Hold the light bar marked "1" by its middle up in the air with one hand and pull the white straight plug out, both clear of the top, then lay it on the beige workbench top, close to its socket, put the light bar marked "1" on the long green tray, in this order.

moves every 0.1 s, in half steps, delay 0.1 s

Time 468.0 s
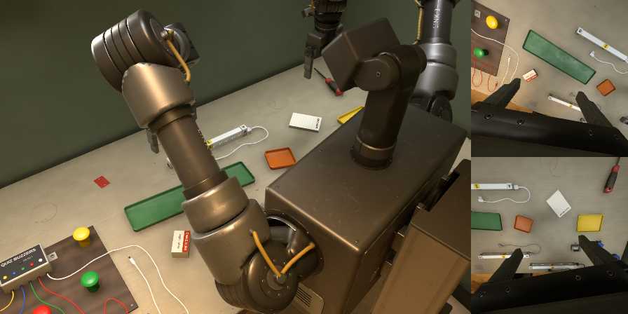C545 R563688528500600500569500572110e618599505 L462688451500600500569500572110e464590391

hold
B504500498
B516500492
B532500484
B546499477
R494508510 B555499472
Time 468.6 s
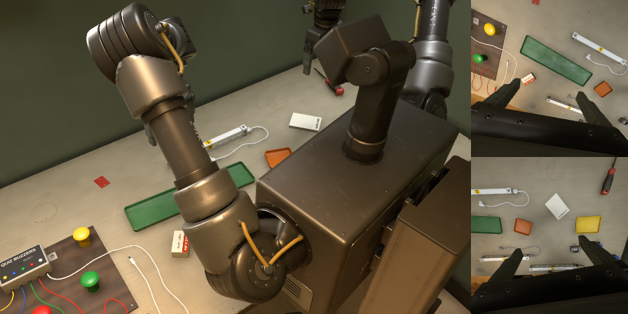C545 R562687533500600501571500570110e616599508 L459687459500600501571500570110e460590397

B560498470
B560498470
B554499473
B542499480
B529499485
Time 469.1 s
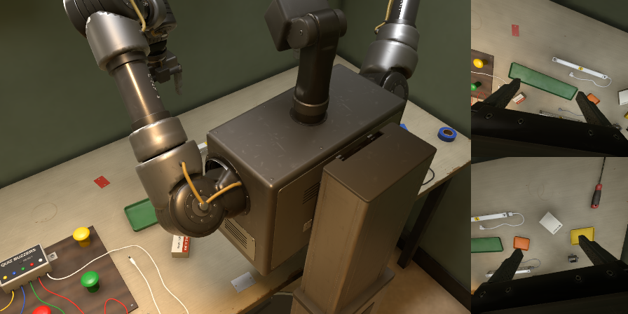C545 R558689555500600500578500563110e610599523 L448688492500600500578500563110e443590429

R501496494 B513500493
hold
hold
hold
hold
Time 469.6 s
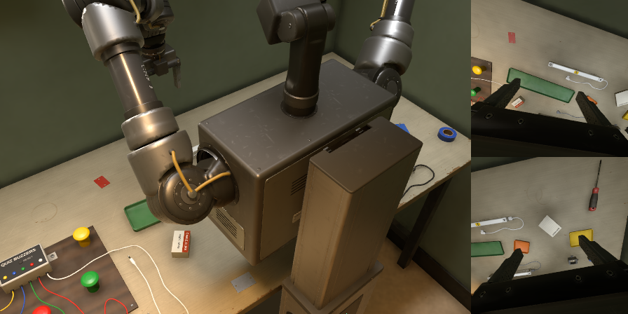C545 R558688558500600500579500561110e609599527 L447688497500600500579500561110e440590437

hold
hold
hold
hold
hold
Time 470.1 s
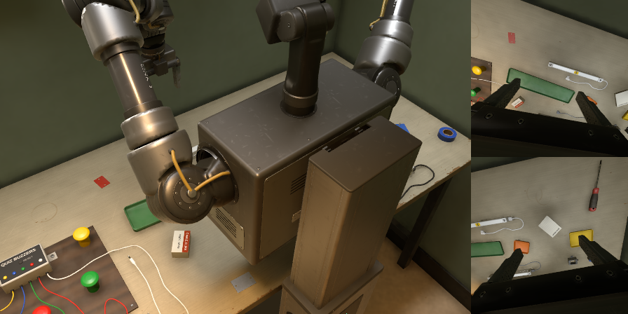C545 R558688558500600500579500561110e609599527 L447688497500600500579500561110e440590437

hold
R499504502 L499504502
R500512500e500512500 L500512500e500512500
R501526498e500528500 L501526498e500528500
R501540498e500542500 L501540498e500540500
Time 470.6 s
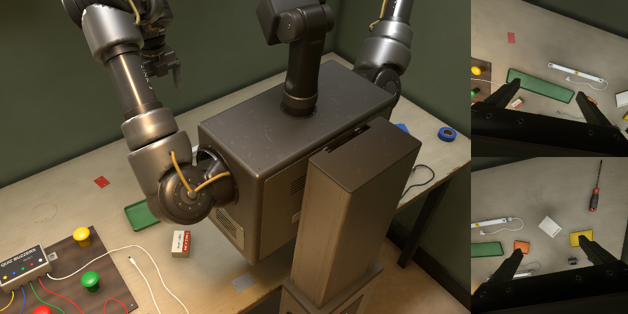C545 R558690558500600500579500561110e609600527 L447690497500600500579500561110e439591437

R500550500e501546503 L500550500e499546502
R500556500e500548504 L499554502e498548504
R500550500e499546502 L500550500e498546504
R500542500e500542500 L500542500e498544499
R500540500e500542500 L499540497e498544499
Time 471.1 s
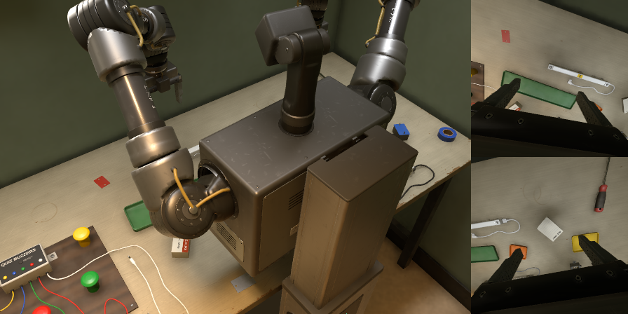C545 R558703558500600500579500561110e609611528 L447703497500600500579500561110e439602438

R500540500e500542500 L498540499e500542500
R500540500e500542500 L500542500e502542501
R500540500e501542498 L500540500e503540499
R500542500e500544500 L500542500e501542498
R499542497e500544500 L500542500e500544500
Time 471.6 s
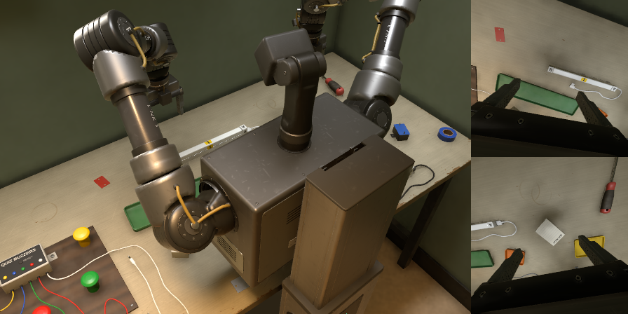C545 R558713559500600500579500561110e609622528 L447713497500600500579500561110e439613438

R499542497e500542500 L500542500e500544500
R500534500e500538496 L500534500e502538496
R500524500e500530496 L501524498e502530494
R500508500
hold
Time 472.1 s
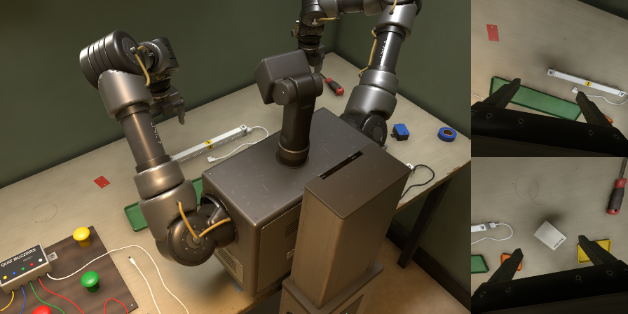C545 R558722558500600500579500561110e609633527 L447722497500600500579500561110e439623437

hold
hold
hold
R497502497500496500500 L501502503500496500500
R492500492500490500493 L507502505500490500493
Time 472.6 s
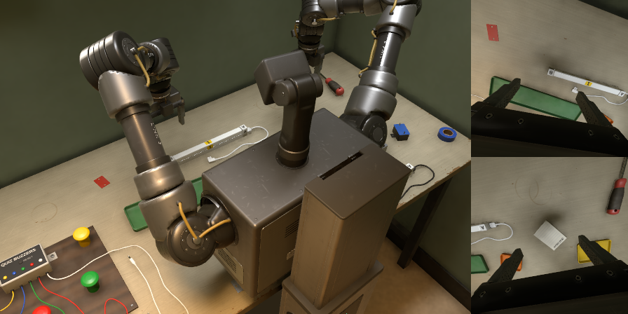C545 R558722558500600500579500561110e609633527 L447722497500600500579500561110e439623437

R485500489500482500500 L514506508500480500500
R480502485500474500487 L518508510500472500491
R475504483500468500500 L520510513500466500500
R471502481500464500494 L524512515500464500494
R472502479500462500500 L524512515500462500500
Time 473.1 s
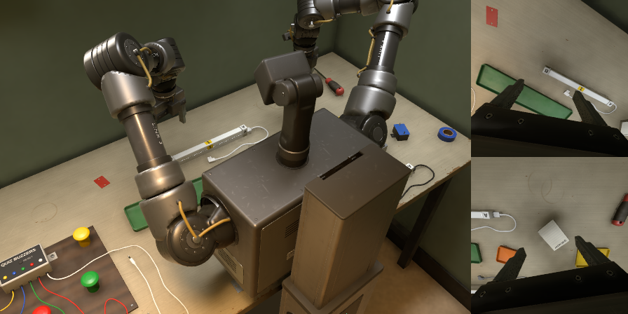C545 R553722555500600500565500576091e606632527 L451724500500600500564500577091e440626440

R474502480500462500493 L524510515500462500493
R476502481500462500500 L522510514500462500500
R476502481500462500494 L522510514500462500494
R475502483500462500500 L522510514500460500500
R475502483500464500493e486504507 L522510514500462500493
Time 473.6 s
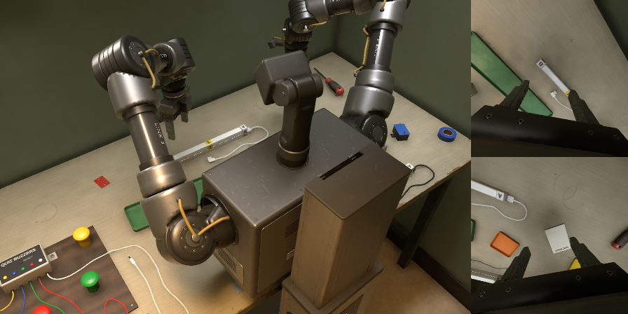C545 R546723550500600500535500594078e601629527 L457726504500600499534501594077e442630445

R472502479500464500500e485508509 L525510517502462501500
R469502476499462502493e482510512 L531514520502462501493
R465504474499462502500e477510514 L533514521500462500500
R462504473500462500494e474512515 L533514521500462500493
R462504473500464500500e471508512 L533516521500462500500
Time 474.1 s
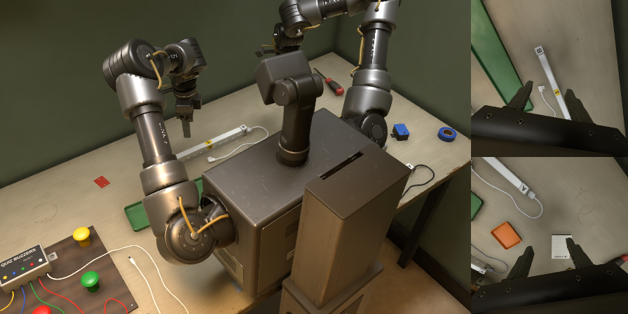C545 R539724544500600500502500600058e596630530 L464729509500600500499500600057e445635450

R465502474500464500493e472508510 L529514519500462500494
R467502475500462500500e473502506 L528514516500462500500
R470504478498462499493e472502505 L526516516502462501493
R471504481500462500500e475506507 L524518515502460501500
R473506482500464500496e479514513 L522522514501462498500
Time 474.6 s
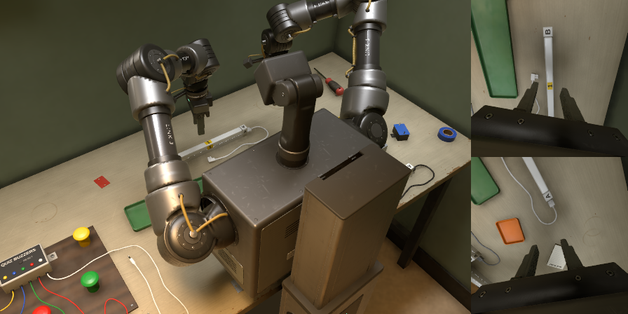C545 R530724538500600500469500595044e588632532 L472734513500600500466500594043e450642455

R474512480500468500500 L523538517501470498500
R472516479500470500500 L526554516500476500500
R474520480499478502500 L519552511500484500500
R482518486499488502500 L510536507500492500497
R491512492500494500500 L503518503500498500497
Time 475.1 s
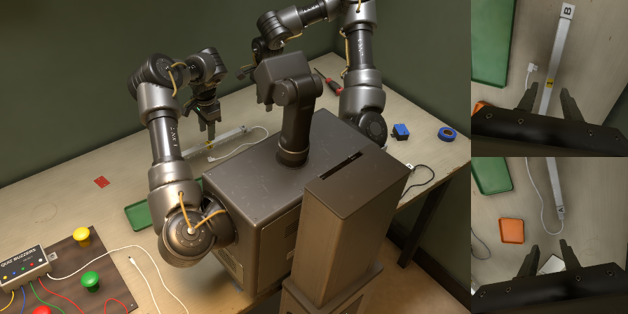C545 R523728533500600500446500584040e581634534 L477744517500600500445500584043e454651461

L502506501500500500497
L500498500502500501500
hold
hold
hold
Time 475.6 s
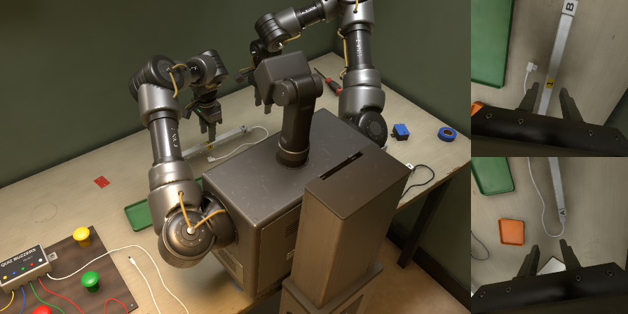C545 R523729533500600500445500583040e579634534 L478745517500600500445500583040e454653462

L500514500
L498530499
L498550499
L500558500
L502552501e493546512
L500536500500500500500e492540509
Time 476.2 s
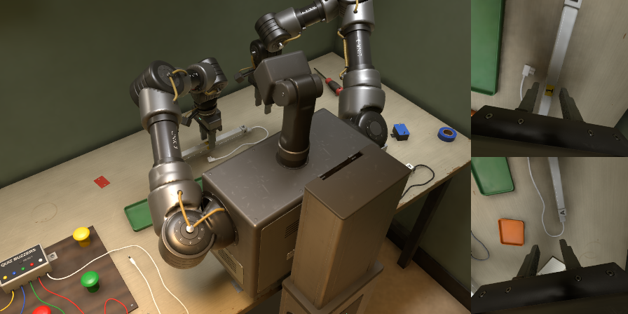C545 R522729533500600500445500583040e579634534 L477754517500600500445500583040e454659464

L498518499e496520505
hold
L501500498
L503500499500500500460
L500500500
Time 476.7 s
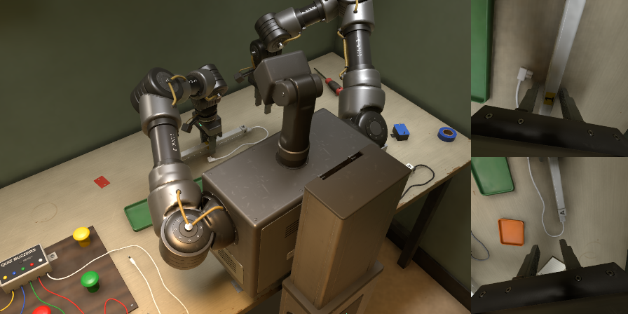C545 R523729533500600500445500583040e579634534 L478759517500600500445500583040e453664465

hold
hold
hold
hold
L500488500
L503472499
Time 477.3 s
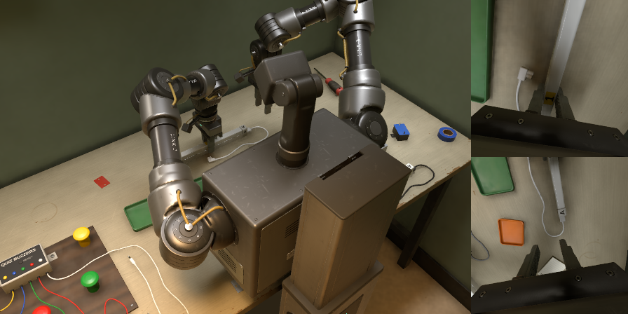C545 R523729533500600500445500583040e579634534 L477759517500600500445500583021e453664465

L509448493
L521434483
L535430474
L547440468
L540458474
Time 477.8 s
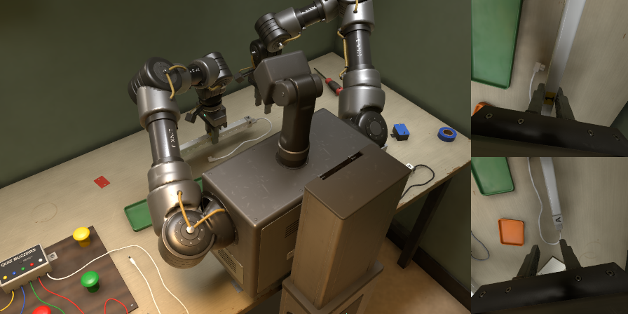C545 R522729533500600500445500583040e579634534 L483745513500600500445500583021e453655462

L525474482
L513488490
hold
hold
hold
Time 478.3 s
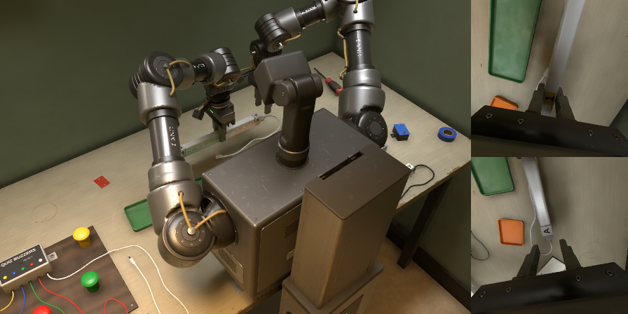C545 R522729533500600500445500583040e579634534 L488740510500600500445500583021e454650461

R500510500
R499524502
R499538502
R498546504499500502500
R499540502
R500530500
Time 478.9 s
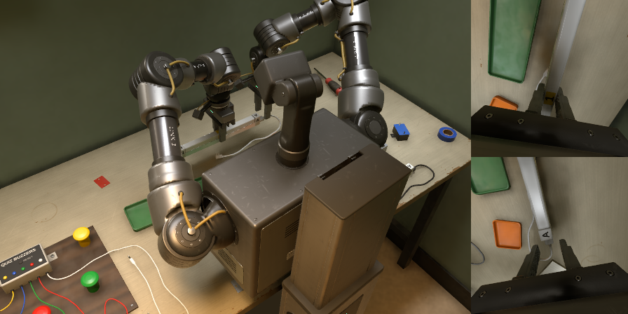C545 R522738533500600500445500583040e577639537 L487741510500600500445500583021e454650461

hold
R501504498
R500500500
R500500500500500500460
hold
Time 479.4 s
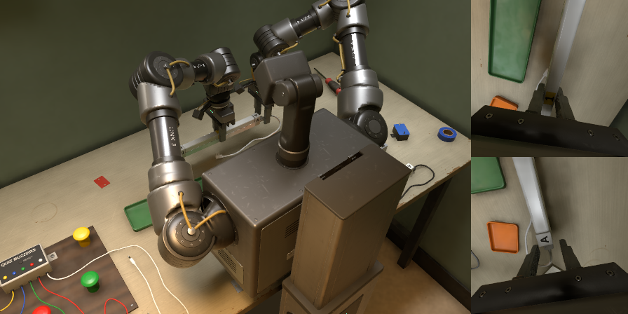C545 R522740533499600500445500583040e577640538 L487740510500600500445500583021e454650461

hold
hold
hold
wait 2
L500500500500502500500
hold
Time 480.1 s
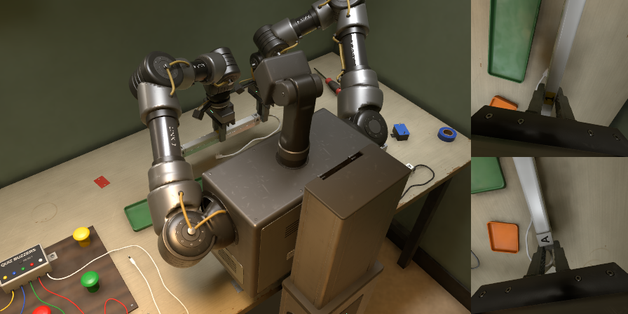C545 R522740533500600500445500583017e577640538 L487740510500600500445500583021e454650461

hold
R506500502
R510500507
R517500512
R520500513 L497498497
R523500517e520508504
